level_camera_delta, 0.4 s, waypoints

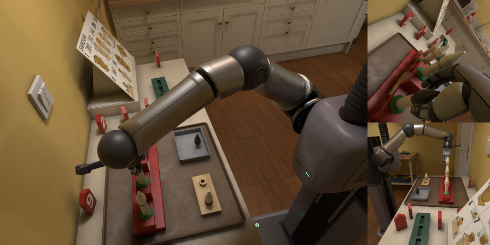R -153 486 364, 0 100 0, -4 0 100, 30, tips 13 18 105, 20 61 106, 5 61 105, -8 34 55. Base. Camera 666, -4 68 73, 100 6 0

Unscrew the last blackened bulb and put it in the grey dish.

R501500500500499500489t500505500i500493500m500494500r500500500 B500500500
